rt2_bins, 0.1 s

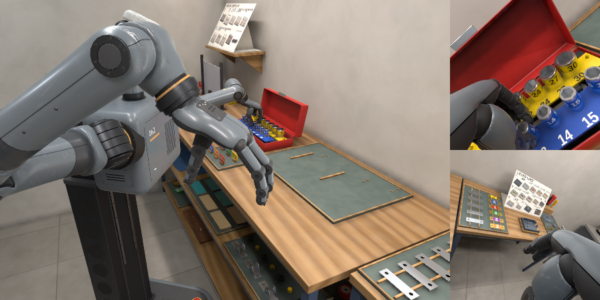R 423 -397 1198, 0 0 -100, 100 0 0, 96, tips 17 -13 122, 29 106 123, 6 107 125, -18 107 121. L 292 711 881, 1 3 -100, -81 -59 -2, 12, tips 17 -34 123, 25 -62 125, 6 -63 125, -14 -43 56. Base. Camera 530 -813 1453, -23 88 -42, 97 24 -2

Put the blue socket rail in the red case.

0 128 128 128 128 128 128 0 128 128 128 128 128 128 128 128 128 128 128 128 128 128 125 129 128 128 255 128 128 128 128 128 128 128 128 128 128 128 128 128 128 128
